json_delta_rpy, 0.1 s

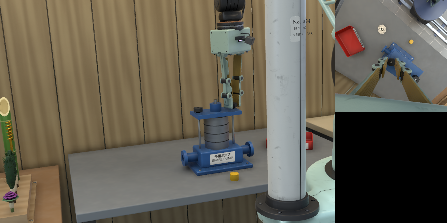R 860 -61 226, 0 0 -100, -49 87 0, 28. Camera -583 512 536, 95 -23 -21, -24 -97 -6

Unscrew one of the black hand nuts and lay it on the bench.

{"arm": {"rotation": {"roll": 0.0, "pitch": 0.0, "yaw": 8.6}, "grip": 0.11}}
